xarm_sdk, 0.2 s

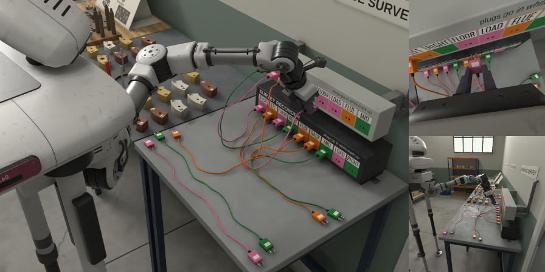R 857 -152 209, 49 -10 -87, -20 -98 0, 24. Base. Camera -122 -757 941, 54 58 -60, 73 -68 0
arm.set_servo_cartesian([857.0, -151.6, 208.9, 179.9, -29.7, -11.3])
arm.set_gripper_position(184)
base.move(0.0, 0.0, 0.0)

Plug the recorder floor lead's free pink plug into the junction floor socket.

arm.set_servo_cartesian([874.5, -150.5, 208.9, 180.1, -30.3, -9.6])
arm.set_gripper_position(0)
base.move(0.2, 0.0, 0.0)
